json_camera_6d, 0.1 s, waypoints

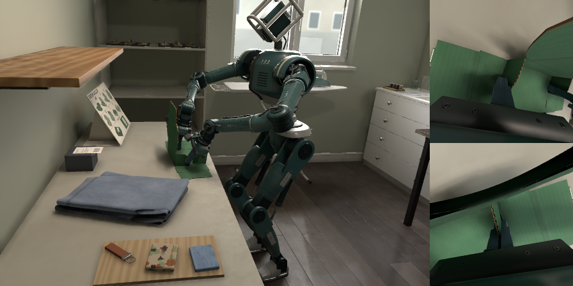R -190 23 1680, -26 92 28, -15 -33 93, 2. L -118 78 1474, -52 70 48, -25 -67 70, 0. Base. Camera 600, 4 -94 -33
{"right": {"position": [-0.190, 0.023, 1.680], "rotation": [-0.953, -0.205, -0.222, -0.147, -0.326, 0.934], "gripper": 0.002}, "left": {"position": [-0.118, 0.078, 1.474], "rotation": [-0.815, -0.249, -0.523, -0.247, -0.667, 0.703], "gripper": 0.000}, "base": [0.000, 0.000, 0.000]}

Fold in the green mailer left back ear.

{"right": {"position": [-0.187, 0.038, 1.688], "rotation": [-0.956, -0.183, -0.228, -0.159, -0.330, 0.931], "gripper": 0.000}, "left": {"position": [-0.137, 0.068, 1.506], "rotation": [-0.826, -0.277, -0.491, -0.261, -0.585, 0.768], "gripper": 0.000}, "base": [0.000, -0.001, 0.000]}
